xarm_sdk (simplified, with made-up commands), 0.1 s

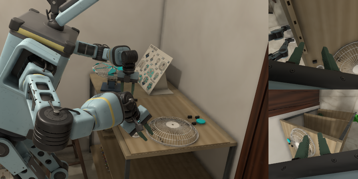R 477 -291 174, 56 22 -80, -73 -33 -60, 23. L 446 187 155, 0 1 -100, 96 -29 0, 46. Base. Camera 262 -1235 754, 14 92 -37, 99 -13 7
right.set_servo_cartesian([476.5, -290.8, 173.6, -143.0, -1.5, -66.4])
right.set_gripper_position(182)
left.set_servo_cartesian([446.2, 186.8, 154.8, -179.8, -0.7, 73.2])
left.set_gripper_position(356)
base.move(0.0, 0.0, 0.0)

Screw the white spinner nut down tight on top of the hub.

right.set_servo_cartesian([476.5, -290.8, 173.4, -142.9, -1.4, -66.4])
left.set_servo_cartesian([453.4, 127.1, 141.8, -179.8, -0.7, 67.2])
base.move(0.0, -0.2, 0.0)
